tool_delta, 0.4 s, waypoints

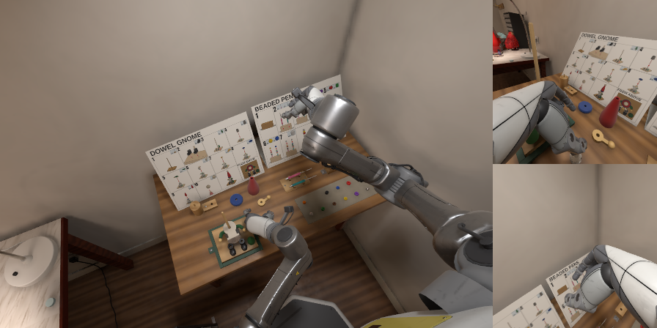R 79 541 529, -58 75 33, 51 1 86, 17, tips 15 27 134, 16 74 135, 7 47 80, -11 44 72. L -33 879 342, 6 77 64, 100 0 -10, 39, tips 12 -13 134, 16 -89 136, 7 -47 80, -11 -43 71. Camera 983, -8 84 53, 100 9 0

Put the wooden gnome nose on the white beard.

R500500500500500500501t500500500i499500500m500500500r500500500 L504501522500500500499t500500500i500501500m500500500r500500500
